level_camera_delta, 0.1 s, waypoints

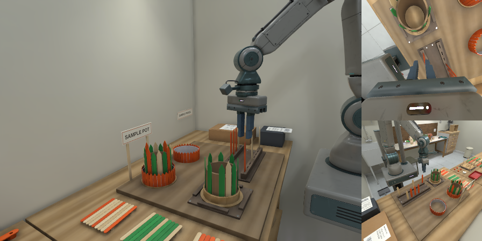R 194 187 629, -1 100 0, -62 -1 79, 18. Camera 363, -1 21 98, 100 4 0

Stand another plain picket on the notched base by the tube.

R515499526501490499500
